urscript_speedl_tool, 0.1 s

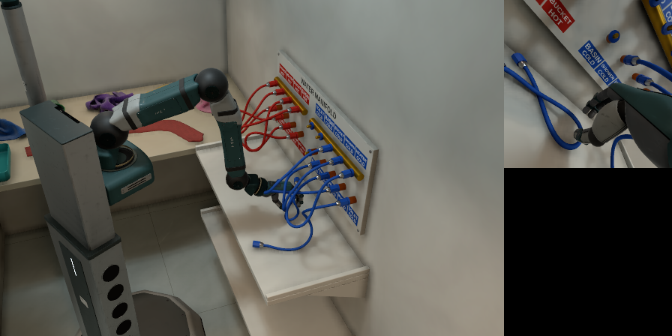R 134 1204 1412, 42 91 -2, 89 -41 17, 34, tips 14 23 124, 21 71 126, 4 72 125. Base. Camera 2046, 0 59 81, 100 0 0

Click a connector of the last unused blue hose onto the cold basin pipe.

speedl(in_tool([0.012, 0.061, 0.018, -0.02, 0.13, 0.16]), a=5)
rq_move(165)
set_thumb([0.000, 0.000, 0.000])
set_index([0.000, 0.000, 0.000])
set_middle([0.000, 0.000, 0.000])
set_base([0.000, 0.000, 0.00])
